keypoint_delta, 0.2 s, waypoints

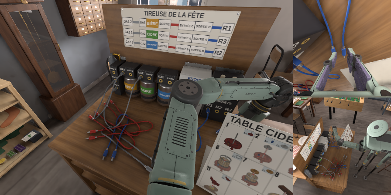R 420 498 377, -25 97 1, 48 14 -87, 30. Base. Camera 563, 0 63 78, 100 0 0

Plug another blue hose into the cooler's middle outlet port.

R498508501499500497501500499
